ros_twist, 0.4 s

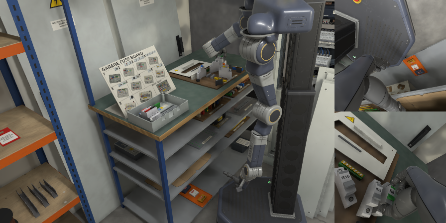R 258 -665 933, 0 0 -100, 85 -53 0, 26, tips 14 17 125, 15 73 125, 6 44 74, -10 40 65, -21 40 59. L 171 92 513, 72 -58 -38, 49 5 87, 96, tips 15 12 123, 21 -106 124, 4 -106 125, -13 -107 122, -28 -104 102. Base. Camera 162 1231 1616, 23 -84 -50, -97 -21 -10

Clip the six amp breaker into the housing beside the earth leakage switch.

right_twist: {linear: {x: 0.001, y: -0.001, z: 0.083}, angular: {x: 0.00, y: 0.00, z: 0.00}}
right_gripper: {position: 0.010}
right_thumb: {thumb_x: 0.003, thumb_y: 0.019, thumb_z: -0.005}
right_index: {index_x: 0.003, index_y: -0.021, index_z: -0.004}
right_middle: {middle_x: 0.000, middle_y: 0.000, middle_z: -0.009}
right_ring: {ring_x: 0.000, ring_y: 0.000, ring_z: -0.007}
right_little: {little_x: 0.000, little_y: 0.000, little_z: -0.004}
left_twist: {linear: {x: 0.000, y: 0.000, z: 0.000}, angular: {x: 0.00, y: 0.00, z: 0.00}}
left_gripper: {position: 0.096}
left_thumb: {thumb_x: 0.000, thumb_y: 0.000, thumb_z: 0.000}
left_index: {index_x: 0.000, index_y: 0.000, index_z: 0.000}
left_middle: {middle_x: 0.000, middle_y: 0.000, middle_z: 0.000}
left_ring: {ring_x: 0.000, ring_y: 0.000, ring_z: 0.000}
left_little: {little_x: 0.000, little_y: 0.000, little_z: 0.000}
cmd_vel: {linear: {x: 0.000, y: 0.000}, angular: {z: 0.000}}
